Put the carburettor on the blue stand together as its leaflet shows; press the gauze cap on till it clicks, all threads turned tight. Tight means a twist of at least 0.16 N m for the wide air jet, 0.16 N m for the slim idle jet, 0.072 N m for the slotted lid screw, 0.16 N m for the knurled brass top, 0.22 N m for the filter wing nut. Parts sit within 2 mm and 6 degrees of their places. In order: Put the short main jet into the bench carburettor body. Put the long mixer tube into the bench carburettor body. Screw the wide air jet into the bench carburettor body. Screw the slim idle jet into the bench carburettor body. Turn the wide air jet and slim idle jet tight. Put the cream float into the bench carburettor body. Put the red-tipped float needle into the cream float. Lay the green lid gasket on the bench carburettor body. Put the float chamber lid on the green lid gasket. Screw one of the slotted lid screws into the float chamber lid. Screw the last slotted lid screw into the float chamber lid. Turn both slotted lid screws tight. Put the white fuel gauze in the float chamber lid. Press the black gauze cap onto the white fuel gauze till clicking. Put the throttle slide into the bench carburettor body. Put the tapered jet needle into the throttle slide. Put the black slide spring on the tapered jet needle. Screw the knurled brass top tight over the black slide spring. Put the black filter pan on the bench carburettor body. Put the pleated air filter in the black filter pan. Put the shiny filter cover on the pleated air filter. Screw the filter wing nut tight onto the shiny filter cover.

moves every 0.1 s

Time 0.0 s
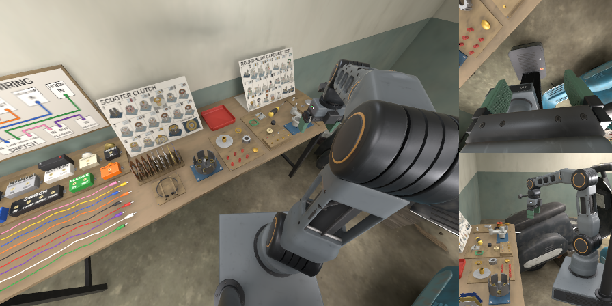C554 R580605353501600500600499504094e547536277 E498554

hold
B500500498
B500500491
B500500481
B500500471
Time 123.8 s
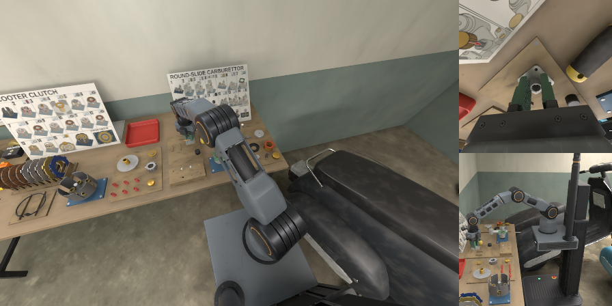C554 R448659392500600501597500476020e492575328 E483554

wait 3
R500496500
R501492500
R502487499
R504483497
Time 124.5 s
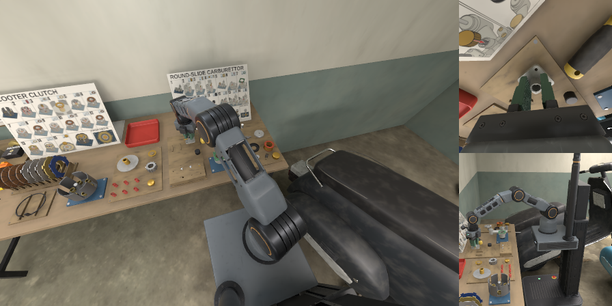C554 R448656392500600501597500476020e493574328 E483554

R514474488
R526467478
R537468468500501500500
R544474462
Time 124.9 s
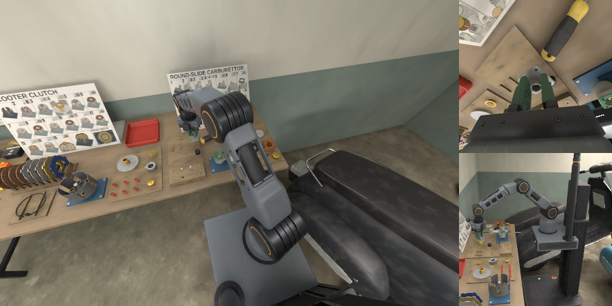C554 R458644384500600501597501475020e501559319 E483554

R548478459
R548480459499501500500
R548486459
R546493460499501499500
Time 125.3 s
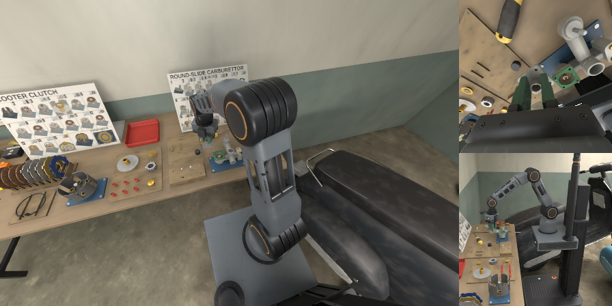C554 R478636366499600501597501474020e515543302 E483554

R536503469
R524510479
R512512490
R504508497
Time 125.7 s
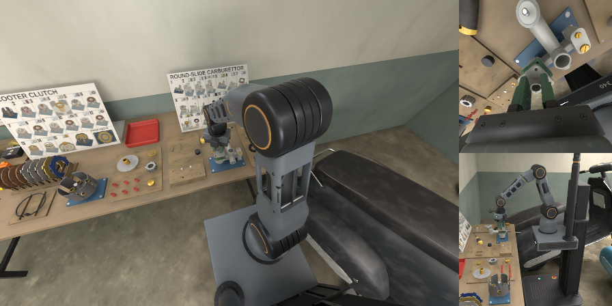C554 R489638356500600501596500474020e520539295 E483554

R501504500
hold
hold
R500500500
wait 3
R500501500
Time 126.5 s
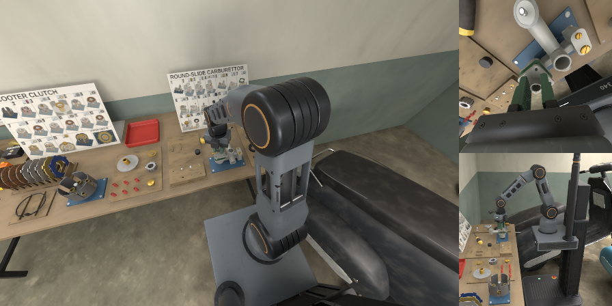C554 R490640356500600500596500474020e520539295 E483554

R500502500
R500503500
R500504500
R500504500
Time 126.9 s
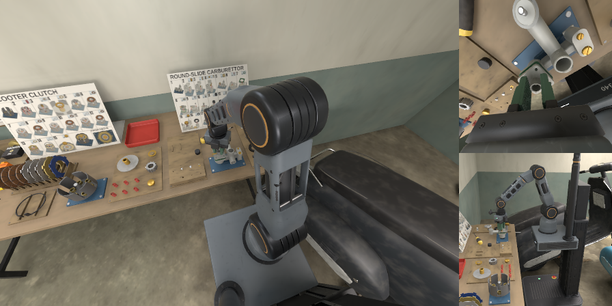C554 R490641356500600501596500474020e520540296 E483554

R500503500
R501503500
R501503500
R500504500
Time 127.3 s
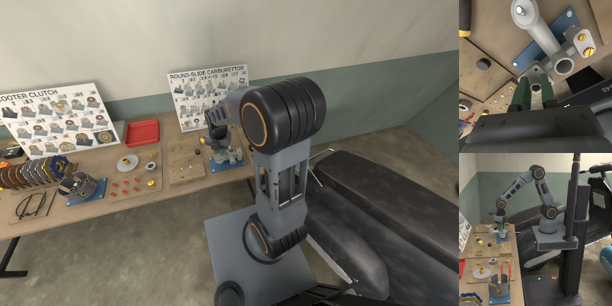C554 R490643356500600500596500474020e520540297 E483554

R500504500
R500503500501500500500
R500500500500500500500
hold
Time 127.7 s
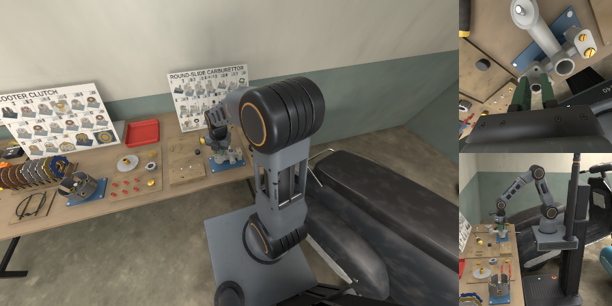C554 R490643356500600500596500474020e519540297 E483554

hold
hold
hold
hold
R500500500500500500510
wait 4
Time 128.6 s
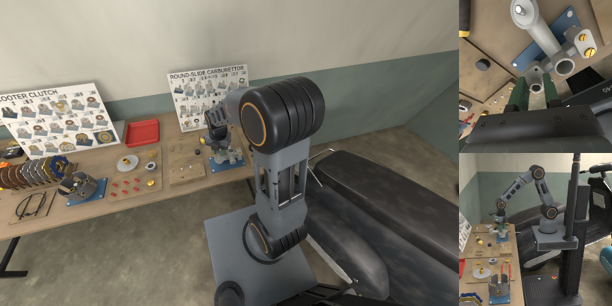C554 R490643356500600501596500474030e519540297 E483554

hold
R500498500
R500494500
R499489500501500500490
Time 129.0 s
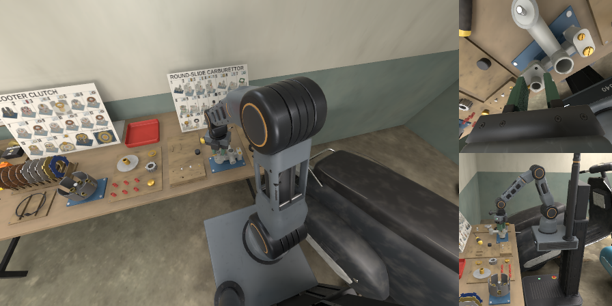C554 R490641356500600501596500474030e520540296 E483554

R498487500
R492488498500495500500
R481490496500485500500
R470495492500476500500
